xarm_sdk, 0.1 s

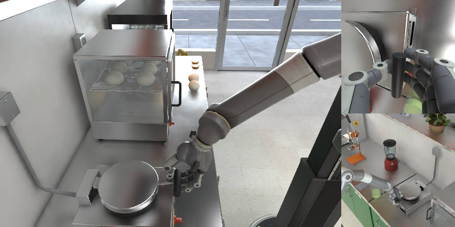R 111 -681 1065, 0 -41 -91, -1 91 -41, 18, tips 0 -21 176, 30 20 178, 0 19 178, -30 19 178. Camera 654 -663 1718, -82 -6 -57, -6 100 -1
arm.set_servo_cartesian([111.1, -681.3, 1065.3, -155.9, -0.2, -179.7])
arm.set_gripper_position(98)
arm.move_thumb(0.0, -21.3, 176.0)
arm.move_index(30.3, 19.6, 178.0)
arm.move_middle(0.0, 19.5, 178.0)
arm.move_ring(-30.3, 19.4, 178.0)

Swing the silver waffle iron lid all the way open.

arm.set_servo_cartesian([110.9, -681.0, 1067.5, -155.9, -0.2, -179.7])
arm.set_gripper_position(3)
arm.move_thumb(0.0, -10.1, 170.9)
arm.move_index(30.3, 15.0, 176.1)
arm.move_middle(0.0, 15.3, 175.9)
arm.move_ring(-30.3, 15.2, 175.9)
